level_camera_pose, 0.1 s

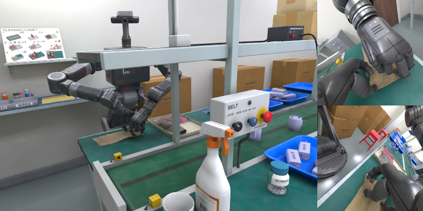R -186 445 1145, 8 99 -8, 74 -1 67, 27, tips 14 26 125, 24 71 126, 6 65 125, -10 41 65, -22 39 60. L -132 445 1076, -6 99 8, 81 0 59, 29, tips 15 -22 125, 23 -67 125, 6 -66 125, -10 -40 66, -21 -39 60. Base. Camera 461, -1 27 96, 100 5 0
R453611536508599492574499567027t500500500i500500500m500500500r500500500l500500500 L467611519494599508581500559029t500500500i500500500m500500500r500500500l500500500 B500500500

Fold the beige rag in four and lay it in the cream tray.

R452612536507599492574500567016t501506499i499493499m500495500r500500499l500500499 L466612519494599508581500559025t500500499i500505500m500505500l500500499
